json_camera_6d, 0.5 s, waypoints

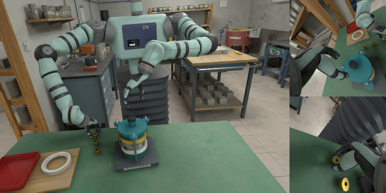R -264 199 931, 6 91 42, 59 -37 72, 22, tips 13 22 104, 20 56 105, 5 57 105. L -40 17 694, 4 90 44, 75 -32 58, 55, tips 13 -5 105, 20 -74 106, 5 -73 105. Base. Camera 574, -7 -91 -42
{"right": {"position": [-0.264, 0.199, 0.931], "rotation": [-0.808, -0.201, 0.554, 0.585, -0.373, 0.720], "gripper": 0.022, "thumb": [0.013, 0.022, 0.104], "index": [0.020, 0.056, 0.105], "middle": [0.005, 0.057, 0.105]}, "left": {"position": [-0.040, 0.017, 0.694], "rotation": [-0.663, -0.311, 0.682, 0.748, -0.318, 0.582], "gripper": 0.055, "thumb": [0.013, -0.005, 0.105], "index": [0.020, -0.074, 0.106], "middle": [0.005, -0.073, 0.105]}, "base": [0.000, 0.000, 0.000]}

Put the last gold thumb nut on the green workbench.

{"right": {"position": [-0.264, 0.199, 0.931], "rotation": [-0.809, -0.202, 0.552, 0.585, -0.372, 0.721], "gripper": 0.007, "thumb": [0.014, 0.040, 0.099], "index": [0.019, 0.049, 0.103], "middle": [0.005, 0.047, 0.102]}, "left": {"position": [-0.053, 0.015, 0.696], "rotation": [-0.635, -0.285, 0.719, 0.770, -0.315, 0.555], "gripper": 0.056, "thumb": [0.013, -0.005, 0.105], "index": [0.020, -0.074, 0.106], "middle": [0.005, -0.073, 0.105]}, "base": [0.000, 0.000, 0.000]}
